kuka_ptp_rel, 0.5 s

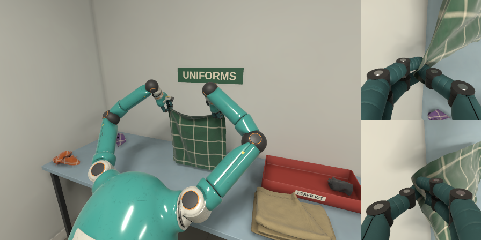R joints 157 68 -70 88 85 -99 -126, 586 -171 412, 71 -1 -70, -70 2 -71, 0, tips 0 -5 146, 12 2 146, -12 4 147. L joints 156 64 -67 87 -96 101 -126, 589 151 412, 71 0 -71, -71 1 -71, 0, tips 0 4 146, 12 -4 146, -12 -5 148. Torso joints 303. Base. Camera -437 -462 735, 84 44 -32, 46 -89 -3

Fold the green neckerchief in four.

R: PTP_REL {A1 0.00, A2 -0.09, A3 0.04, A4 -0.52, A5 0.14, A6 -0.07, A7 -0.44}
L: PTP_REL {A1 -0.02, A2 0.07, A3 0.00, A4 0.01, A5 0.01, A6 -0.02, A7 -0.05}
